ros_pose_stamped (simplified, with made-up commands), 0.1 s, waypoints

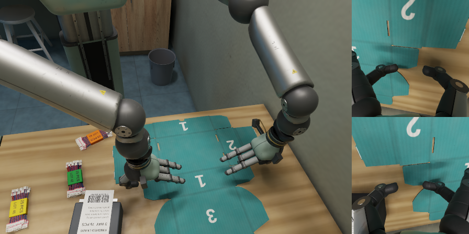R 585 4 847, 3 12 -99, 21 97 12, 46, tips 0 -33 129, 23 103 129, 0 31 130, -23 103 129. L 659 342 847, -3 -12 -99, 21 97 -12, 46, tips 0 33 129, 23 -102 129, 0 -31 131, -23 -102 129. Base. Camera 853 -90 1515, -54 33 -77, 42 90 9
right_pose: {position: {x: 0.5854, y: 0.0041, z: 0.8467}, orientation: {x: 0.109, y: 0.992, z: 0.059, w: 0.010}}
right_gripper: {position: 0.0462}
right_thumb: {thumb_x: 0.0000, thumb_y: -0.0330, thumb_z: 0.1289}
right_index: {index_x: 0.0230, index_y: 0.1027, index_z: 0.1290}
right_middle: {middle_x: 0.0000, middle_y: 0.0309, middle_z: 0.1303}
right_ring: {ring_x: -0.0230, ring_y: 0.1027, ring_z: 0.1290}
left_pose: {position: {x: 0.6593, y: 0.3423, z: 0.8472}, orientation: {x: -0.109, y: -0.992, z: 0.059, w: 0.010}}
left_gripper: {position: 0.0460}
left_thumb: {thumb_x: 0.0000, thumb_y: 0.0326, thumb_z: 0.1285}
left_index: {index_x: 0.0230, index_y: -0.1025, index_z: 0.1292}
left_middle: {middle_x: 0.0000, middle_y: -0.0311, middle_z: 0.1305}
left_ring: {ring_x: -0.0230, ring_y: -0.1025, ring_z: 0.1292}
base: {forward: 0.0000, left: 0.0000, turn_left: 0.000}

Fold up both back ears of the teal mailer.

right_pose: {position: {x: 0.5867, y: 0.0052, z: 0.8288}, orientation: {x: 0.104, y: 0.993, z: 0.056, w: 0.007}}
right_thumb: {thumb_x: 0.0000, thumb_y: -0.0331, thumb_z: 0.1287}
right_middle: {middle_x: 0.0000, middle_y: 0.0308, middle_z: 0.1302}
left_pose: {position: {x: 0.6593, y: 0.3422, z: 0.8285}, orientation: {x: -0.104, y: -0.993, z: 0.060, w: 0.006}}
left_gripper: {position: 0.0469}
left_thumb: {thumb_x: 0.0000, thumb_y: 0.0329, thumb_z: 0.1291}
left_index: {index_x: 0.0230, index_y: -0.1025, index_z: 0.1291}
left_middle: {middle_x: 0.0000, middle_y: -0.0312, middle_z: 0.1302}
left_ring: {ring_x: -0.0230, ring_y: -0.1025, ring_z: 0.1291}
base: {forward: 0.0002, left: 0.0006, turn_left: 0.000}
